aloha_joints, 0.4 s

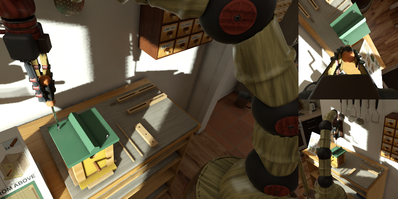R joints -24 21 12 64 1 82 160, 634 272 364, 0 1 -100, -70 72 1, 30. Torso joints 176. Base. Camera 169 435 739, 41 -62 -67, -78 -62 10
[-0.417, 0.368, 0.215, 1.121, 0.011, 1.430, 2.784, 0.23, 0.176, 0.000, 0.000, 0.000]

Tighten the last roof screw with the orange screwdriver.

[-0.422, 0.356, 0.219, 1.131, 0.010, 1.427, 2.107, 0.00, 0.177, 0.000, 0.000, 0.000]
